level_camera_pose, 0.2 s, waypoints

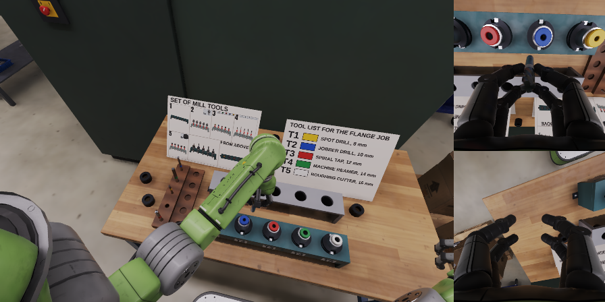R 598 642 122, 0 100 0, -88 0 48, 40, tips 19 -28 147, 18 28 147, -18 28 146, -18 -28 146. L 95 674 330, -1 100 0, -98 -1 21, 11, tips 19 13 146, 18 -14 147, -18 -4 146, -18 7 146. Base. Camera 881, 0 79 62, 100 0 0
R649660281500600500412500548040t500500500i500500500m500500500r500500500 L524668333499600500402499521011t500500500i500500500m500500500r500500500 B500500500

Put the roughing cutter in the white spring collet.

R649660281499600500412500548040t500499499 L538666328500600500402500521000t500491496i500513494m500513493r500487494
